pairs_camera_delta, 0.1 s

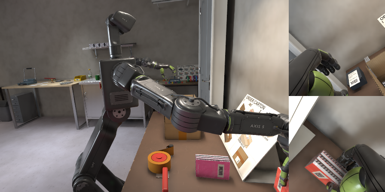R 486 293 567, -20 95 25, 97 22 -5, 30, tips 17 23 124, 19 69 125, 4 68 125, -12 65 122, -28 64 109. L 201 -149 1327, 52 84 14, -84 48 24, 47, tips 15 -16 124, 21 -77 126, 4 -78 125, -12 -78 121, -27 -80 109. Base. Camera 528, -7 -97 -23

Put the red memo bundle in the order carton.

R: position x=-3 y=-39 z=-9 grip=-15 thumb thumb_x=+3 thumb_y=+42 thumb_z=-19 index index_x=+1 index_y=-27 index_z=-10 middle middle_x=+1 middle_y=-15 middle_z=-5 ring ring_x=+1 ring_y=-8 ring_z=-3 little little_x=+0 little_y=-1 little_z=+0 | L: position x=+0 y=+0 z=+0 thumb thumb_x=+0 thumb_y=+0 thumb_z=+0 index index_x=+0 index_y=+0 index_z=+0 middle middle_x=+0 middle_y=+0 middle_z=+0 ring ring_x=+0 ring_y=-1 ring_z=+0 little little_x=+0 little_y=+0 little_z=+0 | base forward=+0 left=+0 turn_left=+0.0
